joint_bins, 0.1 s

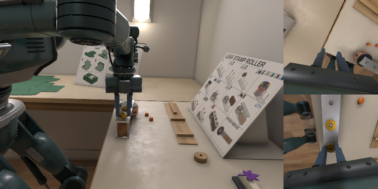R joints 96 24 -104 110 -89 77 167, 383 -50 82, 0 0 -100, 99 15 0, 25. L joints 107 69 -109 116 -86 84 -122, 401 310 130, 1 -1 -100, 21 -98 1, 36. Torso joints 338. Base. Camera 410 -676 328, 5 96 -28, 100 -4 3

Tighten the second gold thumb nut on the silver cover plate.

128 128 128 128 128 128 128 0 128 128 128 128 128 128 128 83 128 128 128 128
